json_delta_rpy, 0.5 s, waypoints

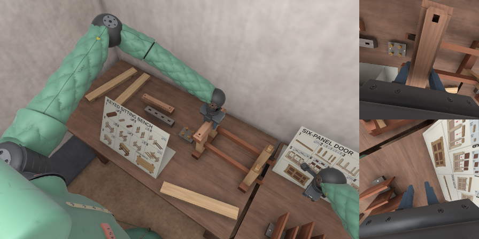R 823 -410 202, 14 0 -99, 99 0 14, 29. L 771 108 223, 0 0 -100, 12 -99 0, 44. Base. Camera 234 -222 1193, 38 40 -83, 71 -70 -1

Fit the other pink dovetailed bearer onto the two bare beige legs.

{"right": {"position": {"x": 0.0, "y": 0.1, "z": 0.0}}, "left": {"position": {"x": -0.1, "y": -0.4, "z": 5.1}, "rotation": {"roll": 0.0, "pitch": 0.1, "yaw": 0.0}, "grip": 0.54}}
